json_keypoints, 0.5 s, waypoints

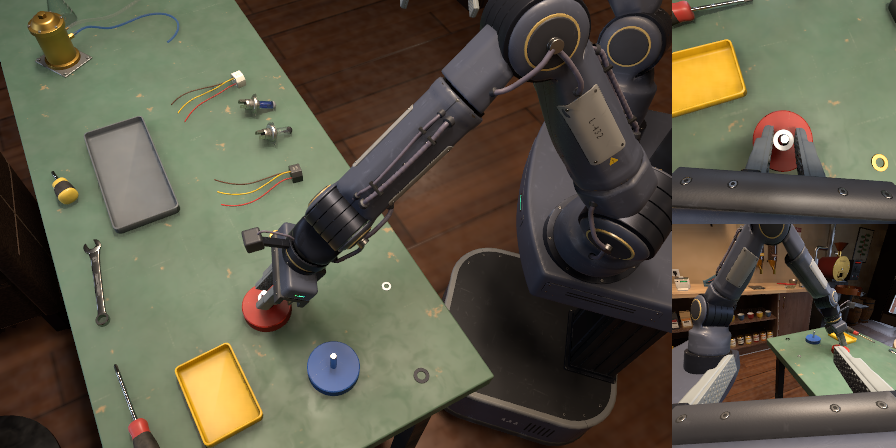R 410 -87 268, -28 95 -14, 95 29 14, 110. L 548 420 58, 48 21 -86, 41 -91 0, 23. Camera 323 769 833, 17 -54 -82, -95 -30 0
{"right": {"points": [443.6, -201.0, 284.9, 349.0, -106.0, 259.6, 472.0, -67.7, 277.4]}, "left": {"points": [491.5, 395.1, 160.2, 557.3, 400.4, 57.7, 539.7, 439.7, 57.5]}}

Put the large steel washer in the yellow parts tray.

{"right": {"points": [443.6, -201.4, 284.9, 349.1, -106.4, 259.5, 472.0, -68.1, 277.4]}, "left": {"points": [493.9, 417.3, 227.7, 558.6, 424.8, 125.1, 542.9, 459.8, 125.0]}}
